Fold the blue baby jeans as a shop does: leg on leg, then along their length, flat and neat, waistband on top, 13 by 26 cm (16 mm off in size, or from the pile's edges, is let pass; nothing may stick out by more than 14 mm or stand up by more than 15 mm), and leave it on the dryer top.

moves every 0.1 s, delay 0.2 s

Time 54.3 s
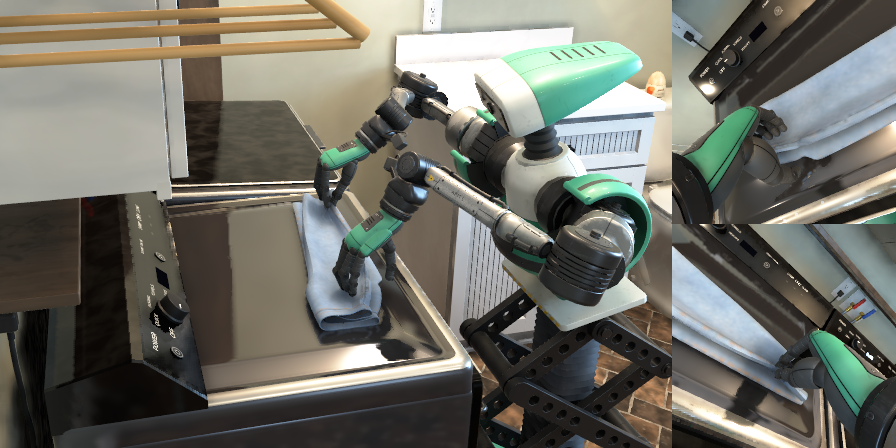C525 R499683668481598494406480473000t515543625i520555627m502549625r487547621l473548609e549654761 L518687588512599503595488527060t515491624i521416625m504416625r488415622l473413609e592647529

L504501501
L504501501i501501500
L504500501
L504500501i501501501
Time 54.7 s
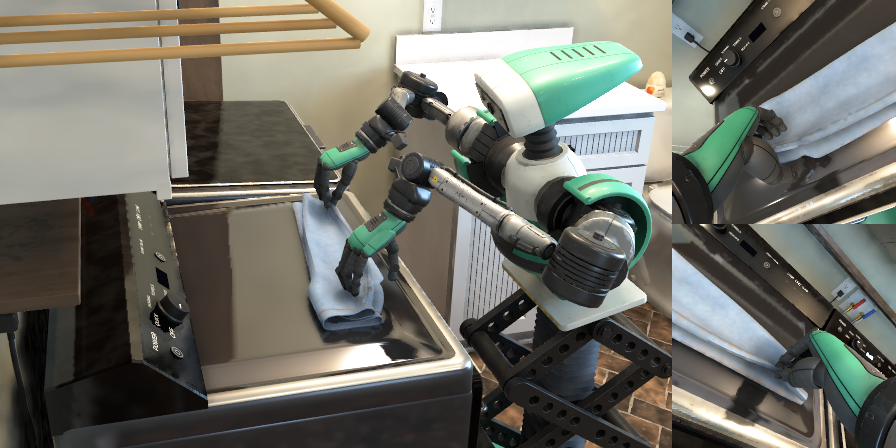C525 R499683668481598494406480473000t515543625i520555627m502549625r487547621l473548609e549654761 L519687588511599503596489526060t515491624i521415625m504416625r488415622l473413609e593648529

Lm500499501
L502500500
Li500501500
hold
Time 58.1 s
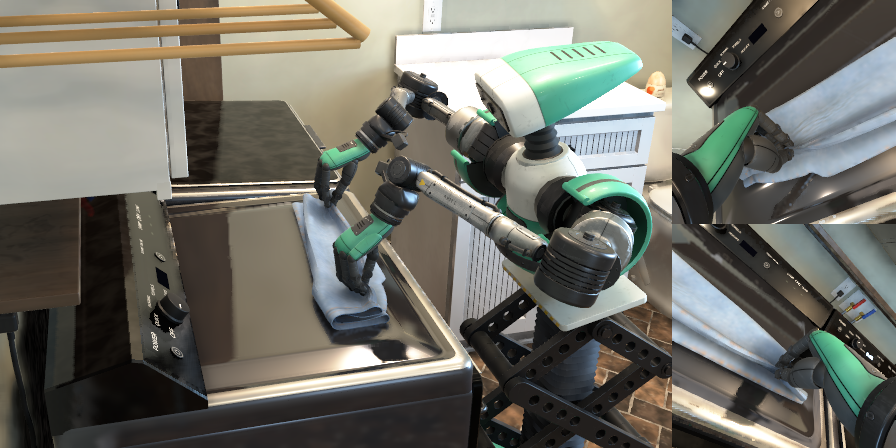C525 R499683668481598494406480473000t515543625i520555627m502549625r487547621l473548609e549654761 L513688587511599503596488526000t515462624i521450626m504452625r488453622l473451609e590648530

L500501500m500510495
hold
hold
L500499500
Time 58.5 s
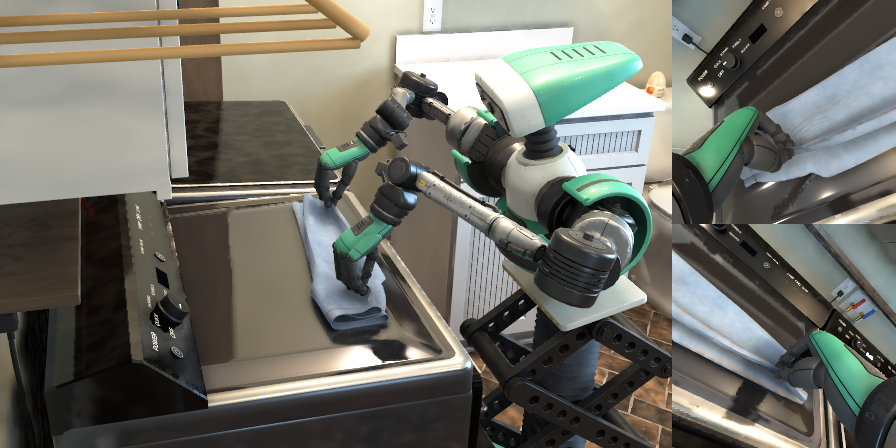C525 R499683668481598494406480473000t515543625i520555627m502549625r487547621l473548609e549654761 L513688587511599503596488526000t516462624i522450626m508451625r488453622l473451609e590648530

L500497500500500501500
L501495501500500502500
L502494501499499503500t503467483
L503493501499499504500
L503493501499500504500
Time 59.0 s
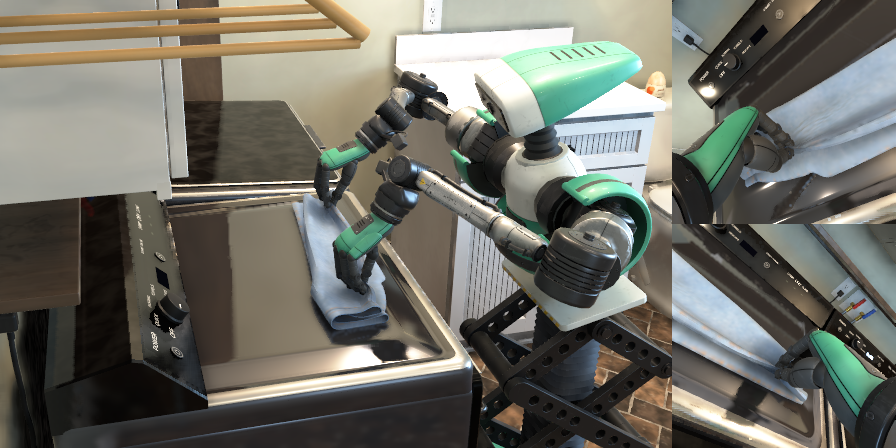C525 R499683668481598494406480473000t515543625i520555627m502549625r487547621l473548609e549654761 L513687587510599503596489526000t516461624i522450626m508451625r488453622l473451609e590648530

L504493501499500504500
L504494501499500503500
L505496501499500503500
L506497501499500504500
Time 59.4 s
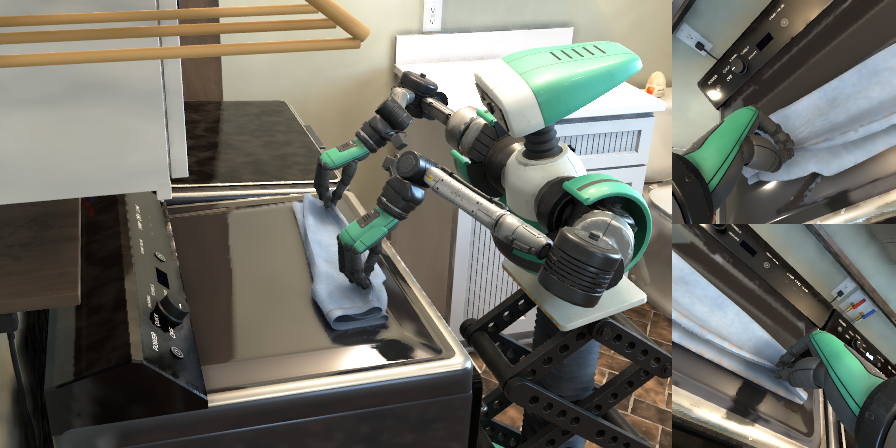C525 R499683668481598494406480473000t515543625i520555627m502549625r487547621l473548609e549654761 L514685587505600502596495527000t516461624i522450626m508451625r488453622l473451609e592648529

L507498501499500504500
L507499502499500504500
L506501502499500503500
L505502502499500503500
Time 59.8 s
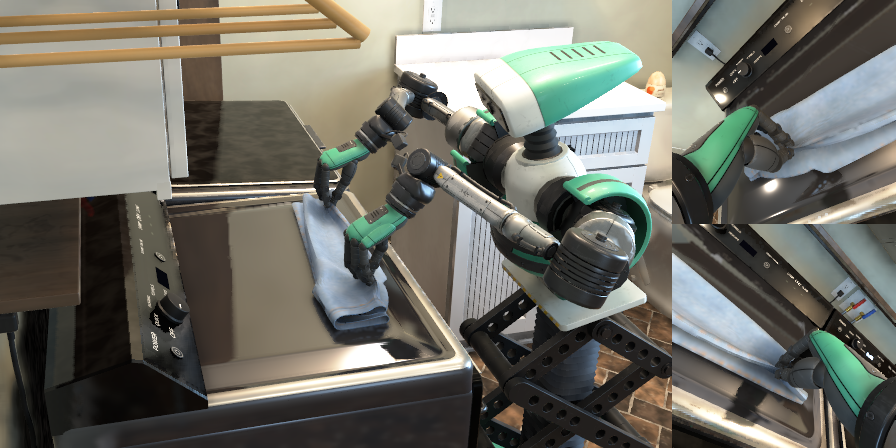C525 R499683668481598494406480473000t515543625i520555627m502549625r487547621l473548609e549654761 L516683588500600500596500527000t516461624i522450626m508451625r488453622l473451609e594648528

L505502501499500503500
L505502501500500503500
L505503501500500502500
L504503501499500502500
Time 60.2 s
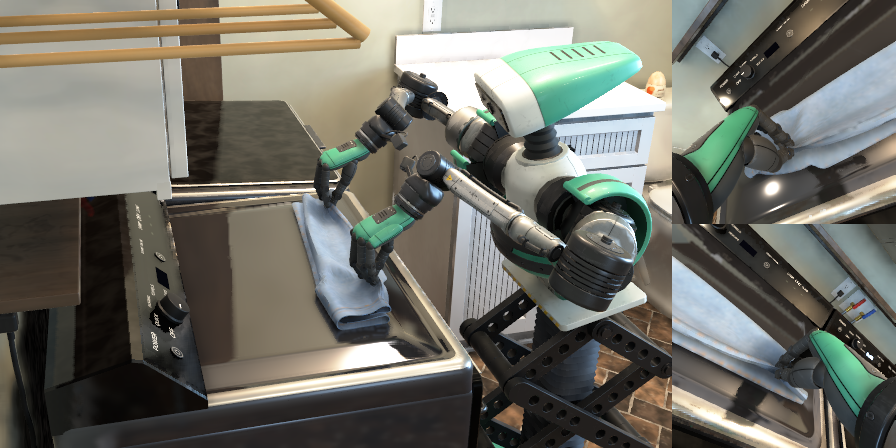C525 R499683668481598494406480473000t515543625i520555627m502549625r487547621l473548609e549654761 L518684588495600498596505527000t516461624i522450626m508451625r488453622l473451609e596648527

hold
hold
hold
R500497499500500501500 L500499500500500501500
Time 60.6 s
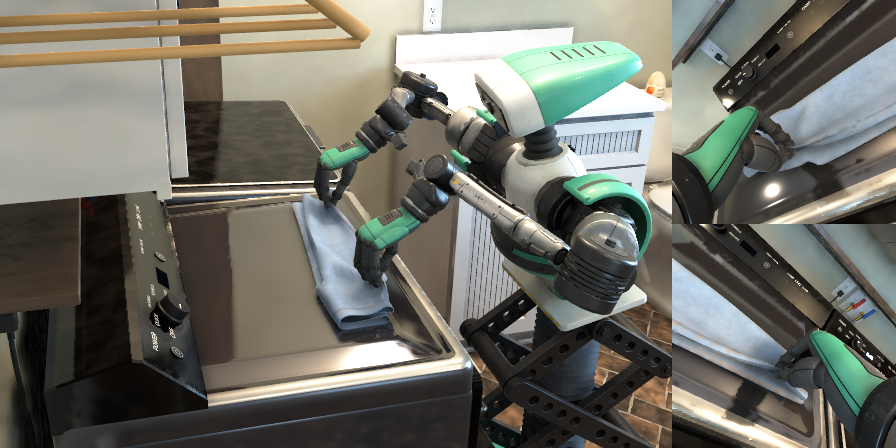C525 R499683668481598494406480473000t515543625i520555627m502549625r487547621l473548609e549654761 L519685589492600498596508527000t516461624i522450626m508451625r488453622l473451609e597649527

R499494499500500502500 L500498500
R498491499500500503500 L500497499500500501500
R497490499499500503500 L500496499500500501500
R496489498499500503500 L499496500500499502500
R495489498499500503500 L499496500499500502500
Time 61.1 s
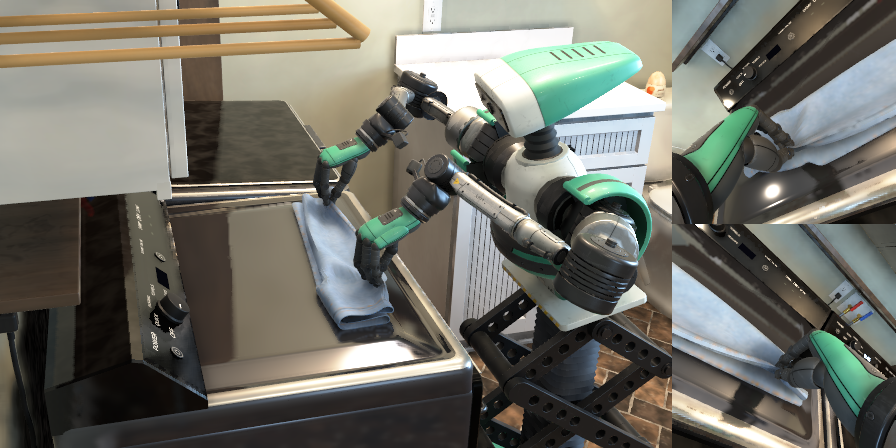C525 R498681668479598494406478473000t515543625i520555627m502549625r487547621l473548609e549653761 L519684589491600498596509527000t516461624i522450626m508451625r488453622l473451609e597649527

R493488497499500504500 L499496500499500502500
R492488496499500505500 L499496499499500502500
R491488496499500505500 L499496500500500502500
R490489496499500504500 L499495500500500503500
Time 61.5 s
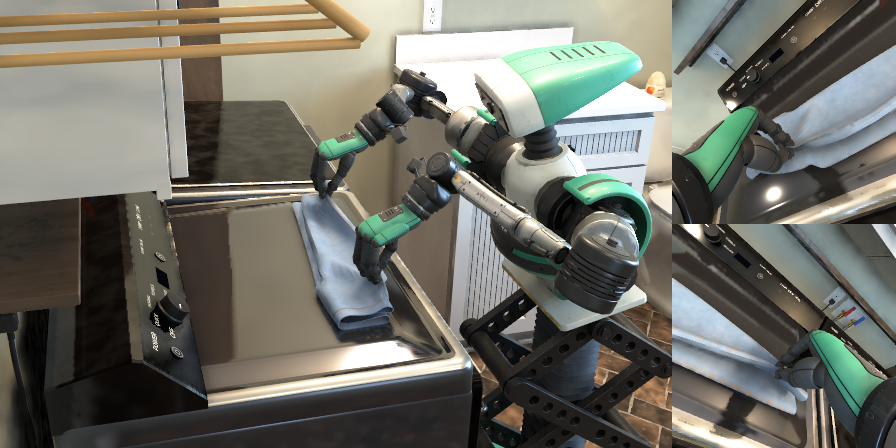C525 R496676667474596493407473474000t515543625i520555627m502549625r487547621l473548609e548652760 L519683588489599497595512527000t516461624i522450626m508451625r488453622l473451609e597649527

R489490496499500504500 L499495499499500503500
R488491495499500504500 L499495499
R487491495499500505500 L498496499499500502500
R487492495498500505500 L498496500
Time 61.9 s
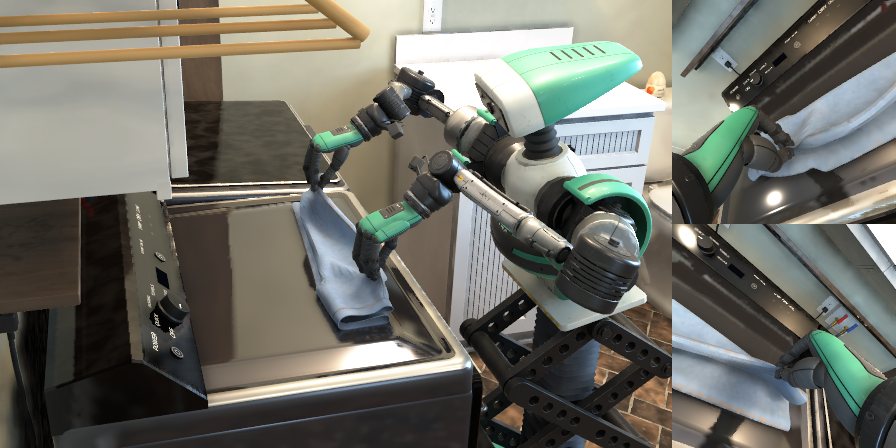C525 R492672665469595491409468474000t515543625i520555627m502549625r487547621l473548609e546651758 L518681588485599496595515527000t516462624i522450626m508451625r488453622l473451609e598649527

R487494496498500504500 L498496500500500502500
R488495496499500504500 L498495499500500502500
R489496496499500504500 L498496499499500502500
R489497496499500503500e498495497 L499496499499500502500
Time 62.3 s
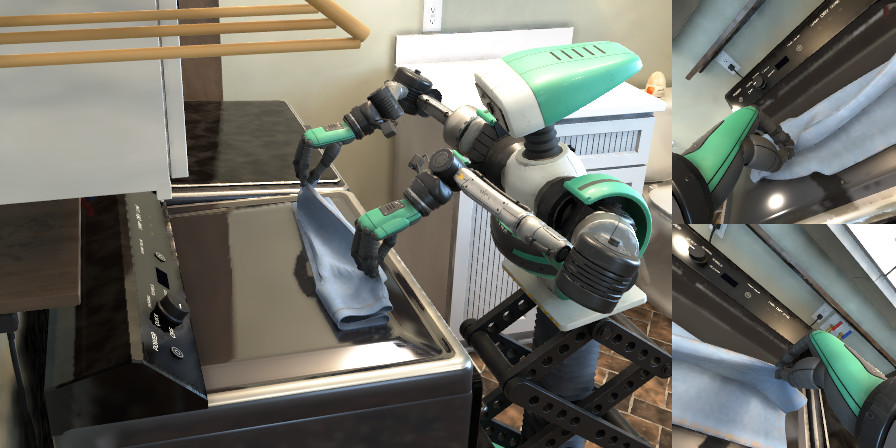C525 R486669663463592489411462475000t516543625i520555627m502549625r487547621l473548609e545650757 L517680588483598495595518527000t516462624i522450626m508451625r488453622l473451609e598648527

R490498497499500503500e498497497 L499497500
R492497497e498498498 L499497500500500502500e502497500
R496499498500500502500
hold
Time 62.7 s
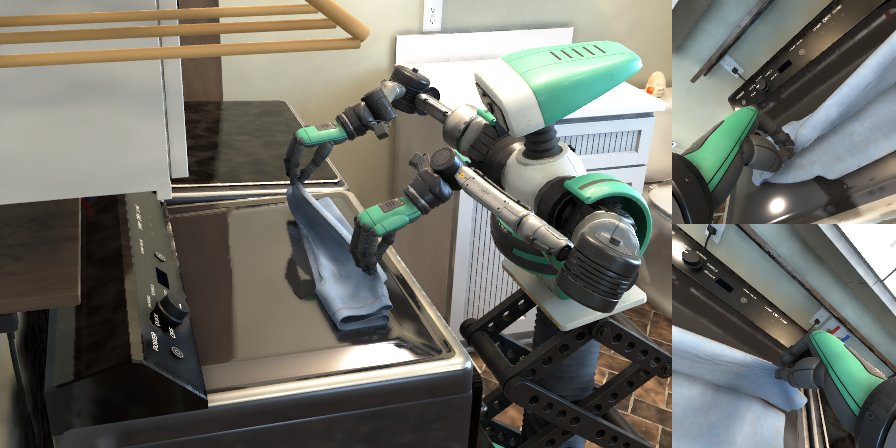C525 R482667661459590488413457475000t516543625i520555627m502549625r487547621l473548609e543649755 L516678588481598495594520527000t516462624i522450626m508451625r488453622l473451609e598648527

hold
hold
hold
hold
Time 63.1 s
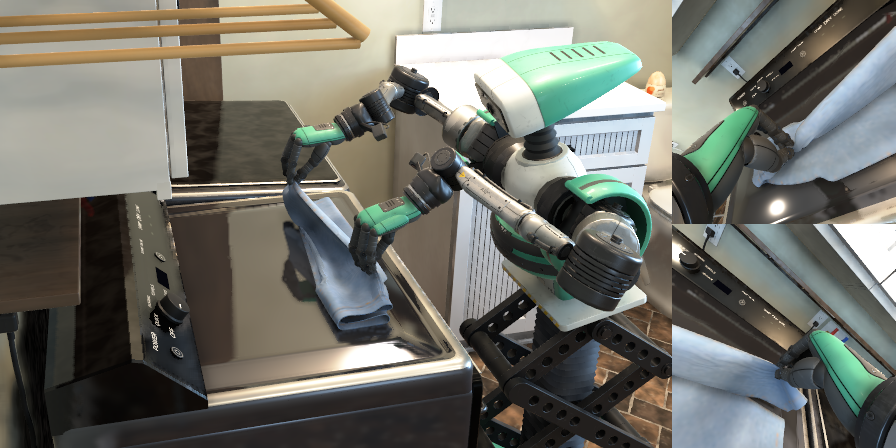C525 R480667661457590489414456475000t516543625i520555627m502549625r487547621l473548609e543649755 L516678588479598495594521527000t516462624i522450626m508451625r488453622l473451609e598648527

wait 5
R499498500 L499497500
R497496500 L497495499
R496494500 L496492499499500501500
R496494500 L495492499
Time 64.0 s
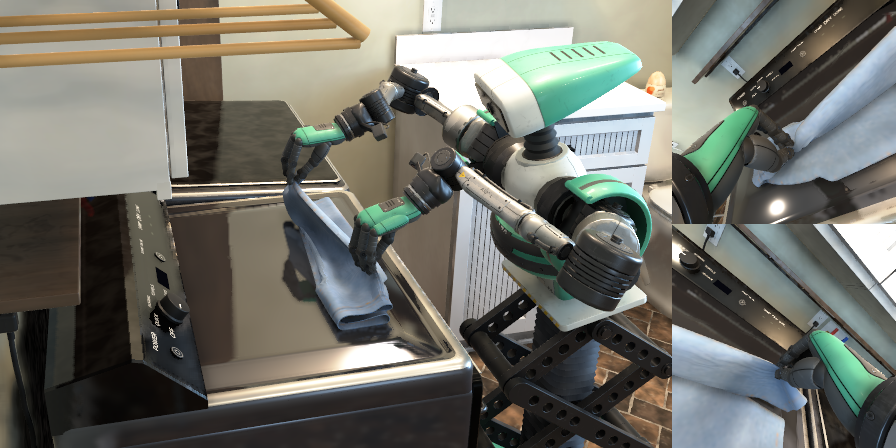C525 R480667661457590489414456475000t516543625i520555627m502549625r487547621l473548609e543649755 L516678588479598495594521527000t516462624i522450626m508451625r488453622l473451609e598648527

R495494500 L494491499499500502500
R495494499 L494491498500500502500
R494494499 L493490498500500502500
R494493499 L492490497500500502500
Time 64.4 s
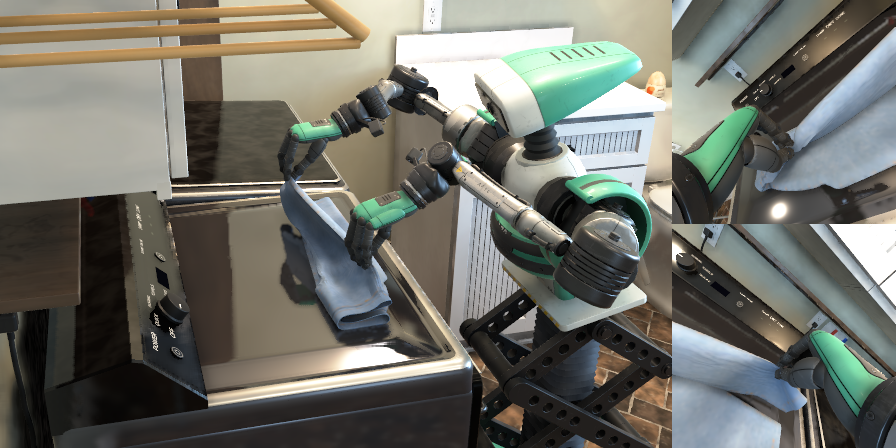C525 R479665661458590488414456475000t516543625i520555627m502549625r487547621l473548609e542648754 L514675587478597494594523527000t516462624i522450626m508451625r488453622l473451609e597647527

R494493499499500500500 L491490497499500502500
R494493499 L491490498499500502500
R493494499 L491491498499500502500
R493495499 L491491498499500502500
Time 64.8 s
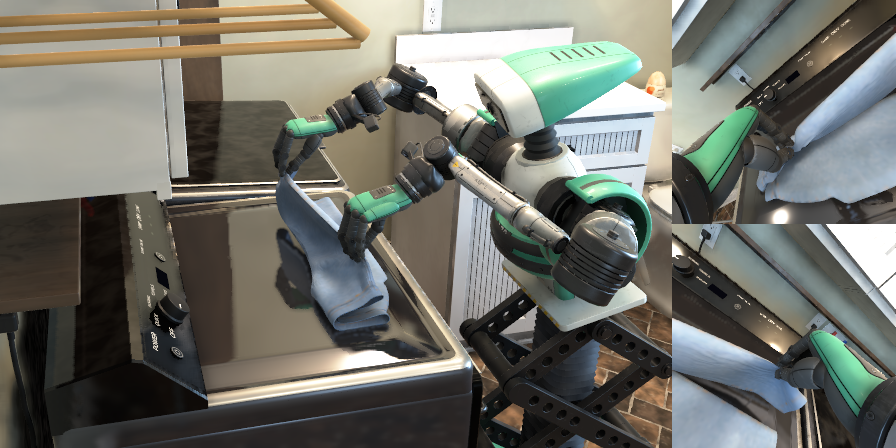C525 R476662660458590488414456475000t516543625i520555627m502549625r487547621l473548609e541647753 L510671586476597493593525527000t516462624i522450626m508451625r488453622l473451609e596646528

R493495499 L490492497500500502500
R494495499 L490492497500500502500
R494496499 L491494497499500502500
R495497499 L492494498499500502500
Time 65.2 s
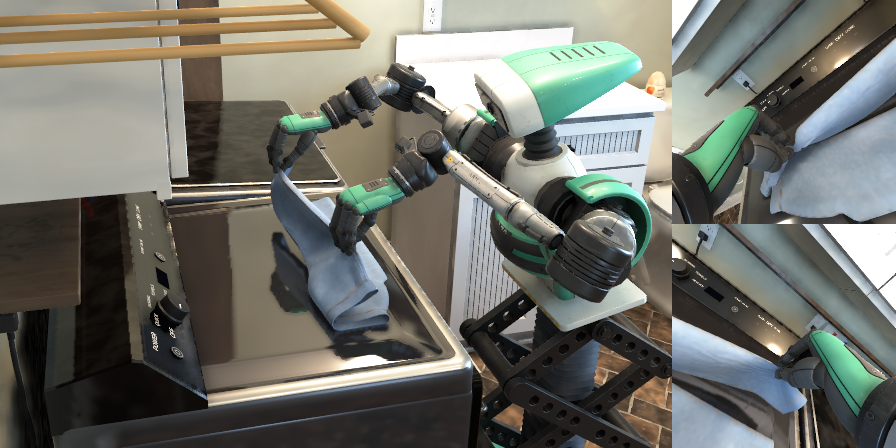C525 R473660660458590488414456475000t516543625i520555627m502549625r487547621l473548609e540646752 L506667585473596492592528526000t516462624i522450626m508451625r488453622l473451609e595645529

R496497499 L493495499
R496497499 L494496499500500501500
L497497499
hold
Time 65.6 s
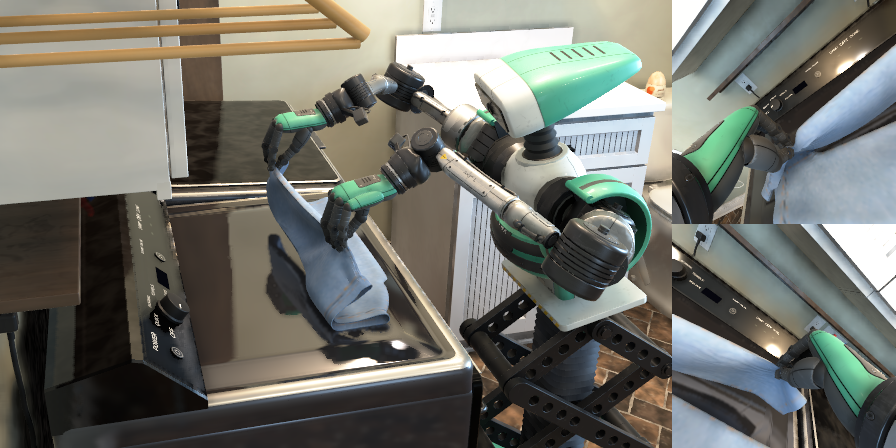C525 R471659659458590488414456475000t516543625i520555627m502549625r487547621l473548609e539646751 L503665584471595492592530526000t516462624i522450626m508451625r488453622l473451609e593645530

L500499500
hold
hold
hold
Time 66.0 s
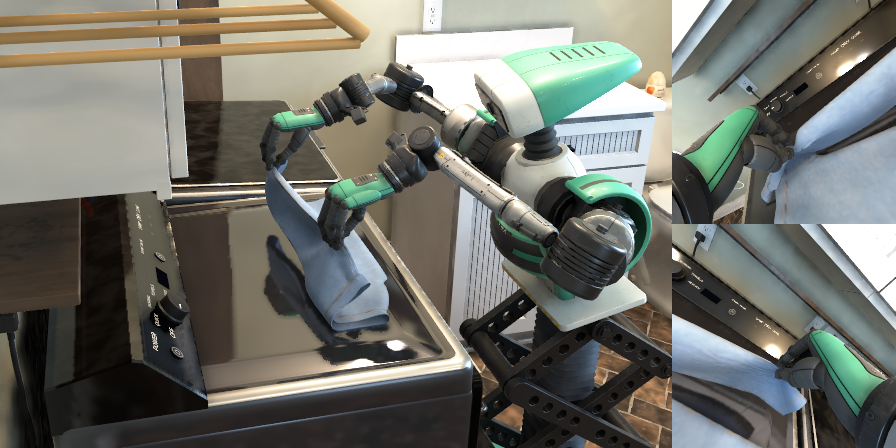C525 R470659659458590488414456475000t516543625i520555627m502549625r487547621l473548609e539646750 L502664584471595492592530526000t516462624i522450626m508451625r488453622l473451609e593645530

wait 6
R501501500500500499500 L502501500
R502504501 L503503500e503499499
R503506501 L504504501e503499499
R504507501500500499500 L504504501e503499499
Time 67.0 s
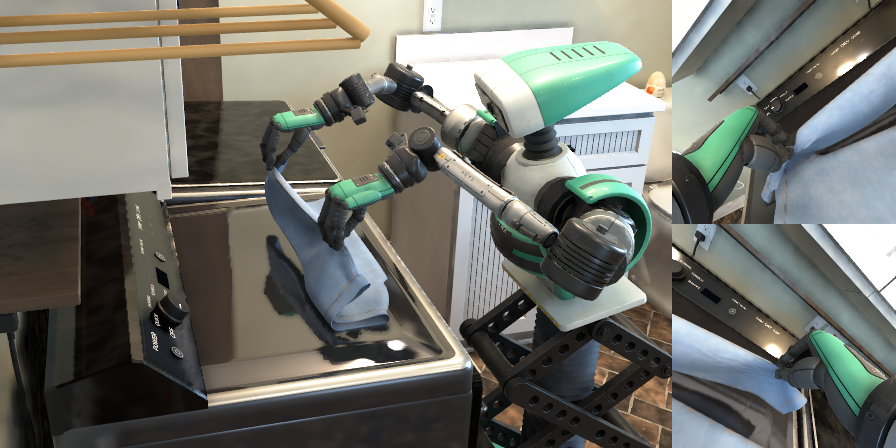C525 R471659659458590488413457475000t516543625i520555627m502549625r487547621l473548609e539646750 L502665584471595492592530526000t516462624i522450626m508451625r488453622l473451609e593645530

R505507501 L504505501500500499500
R504507502501500499500 L504505501
R505508502501500499500 L505507501
R505509502 L505507501
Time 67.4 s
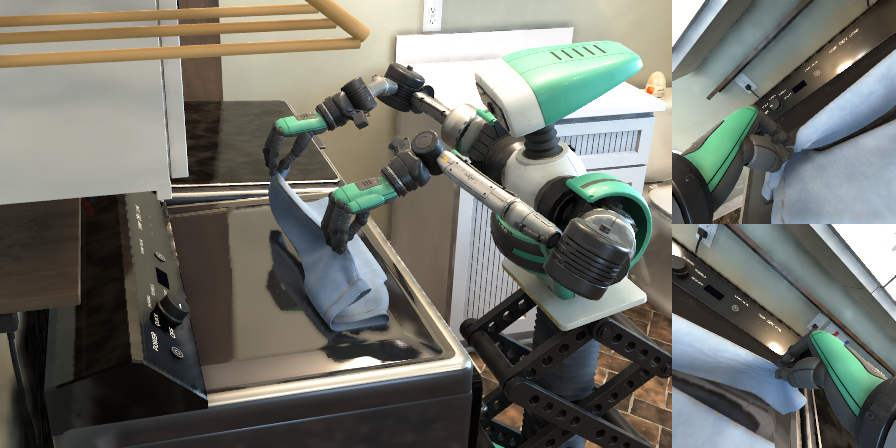C525 R472662659459591488413458475000t516543625i520555627m502549625r487547621l473548609e540646751 L503667584471595492592530526000t516462624i522450626m508451625r488453622l473451609e594644529

R506509502500500498500 L505507501500500499500
R507509502 L505507502
R507509502501500498500 L506507502
R507509503 L506508501
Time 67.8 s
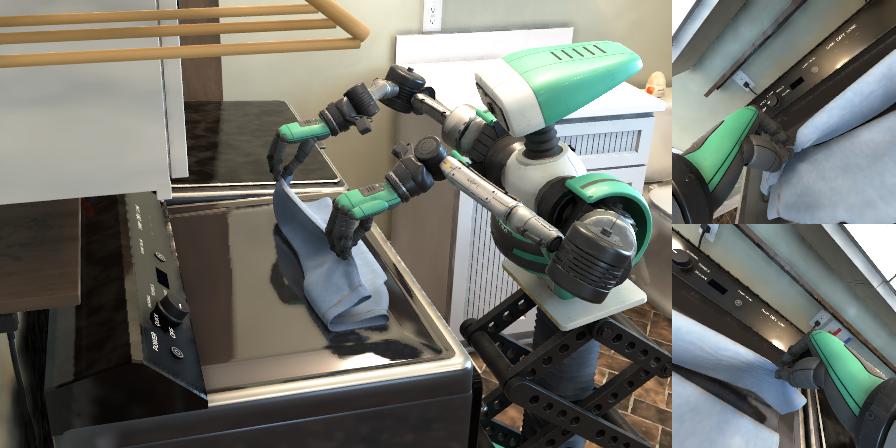C525 R474666660461592488412460475000t516543625i520555627m502549625r487547621l473548609e540648752 L505670584472596492592529526000t516462624i522450626m508451625r488453622l473451609e595646529

R508509503501500498500 L506508501501500499500
R509509503 L505508501
R509509503500500498500 L505507502500500499500
R509509503500500498500 L506507502
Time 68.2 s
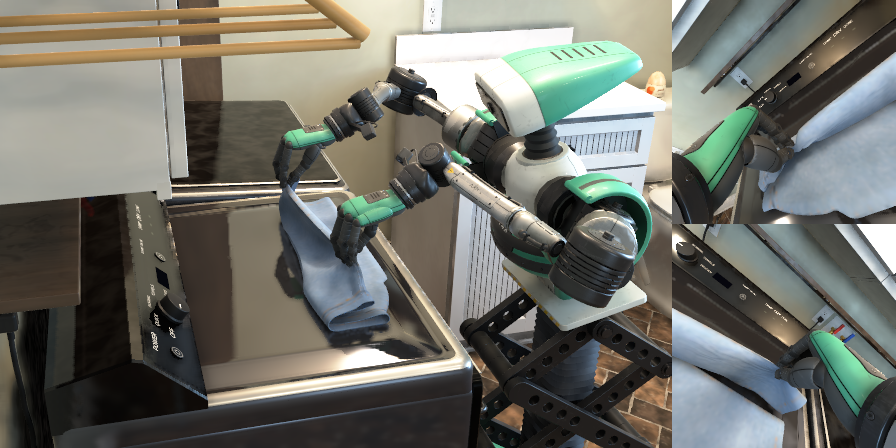C525 R477670661463592490411462475000t516543625i520555627m502549625r487547621l473548609e541649754 L508673585473596493592528526000t516462624i522450626m508451625r488453622l473451609e596647528

R509509503 L506507502500500499500
R510509503501500498500 L506507501
R510509503 L506507501
R510508503501500498500 L506507501500500499500
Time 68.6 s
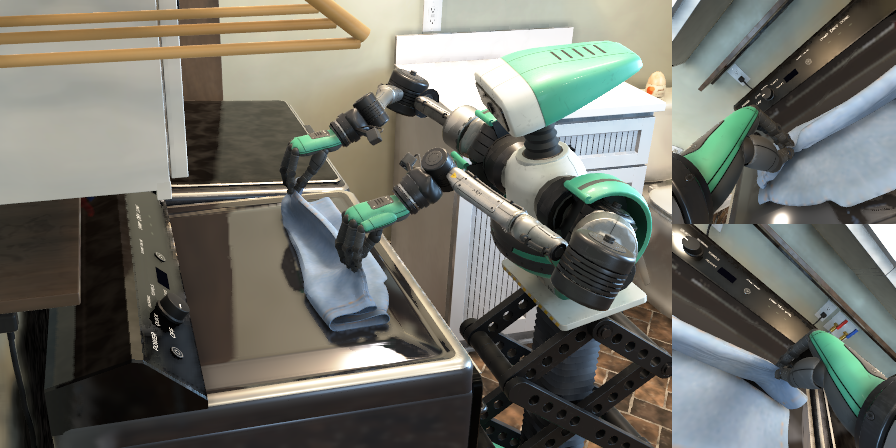C525 R481674663465593490410464475000t515543625i520555627m502549625r487547621l473548609e543651756 L510677586474596493593527526000t516462624i522450626m508451625r488453622l473451609e596648527

R509507503 L505506501
R510507502500500498500 L505506502
R510507503 L505505502
R510506503500500499500 L505505501500500499500
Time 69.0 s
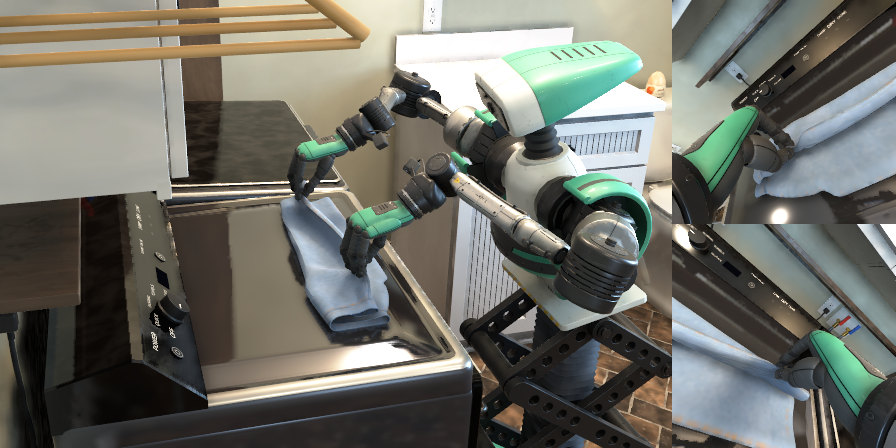C525 R485677664467594491410466474000t515543625i520555627m502549625r487547621l473548609e544652757 L512679586475597493593526526000t516462624i522450626m508451625r488453622l473451609e597649527

R509505503501500499500 L505504501
R509505502501500498500 L505504501
R508505502 L504504501
R508504502 L504503500
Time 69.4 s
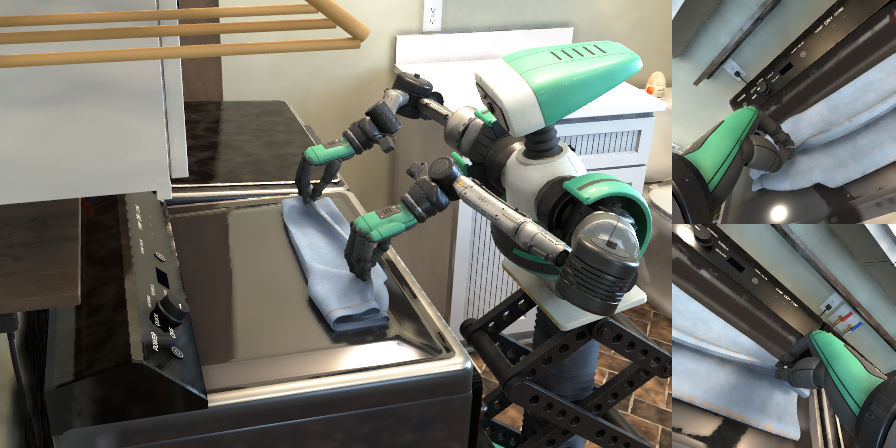C525 R489680665469595491409468474000t515543625i520555627m502549625r487547621l473548609e546653759 L514681587476597493593525526000t516462624i522450626m508451625r488453622l473451609e597650527

R507504502500500499500 L503502501501500499500
R506503502 L503502501
R504502501
hold
